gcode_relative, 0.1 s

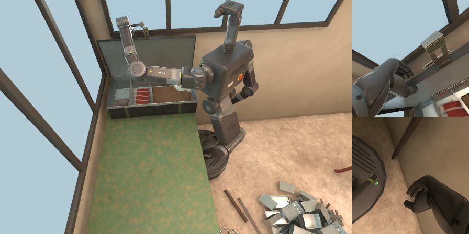R 67 -297 493, -27 -8 -96, 96 -4 -27, 16, tips 15 31 125, 21 62 126, 4 62 125, -13 62 122, -27 65 110. L 601 231 1281, 15 -12 -98, -76 62 -20, 30, tips 15 -24 125, 21 -69 126, 4 -69 125, -13 -70 122, -27 -71 109. Base. Camera -495 885 1933, 46 -45 -77, -70 -71 0

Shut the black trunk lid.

T1 G91 G1 X0.0 Y0.0 Z0.0 A0.0 B0.0 C0.0 S15.8
T2 G91 G1 X-6.4 Y5.6 Z-2.4 A-0.6 B-0.3 C0.0 S29.1
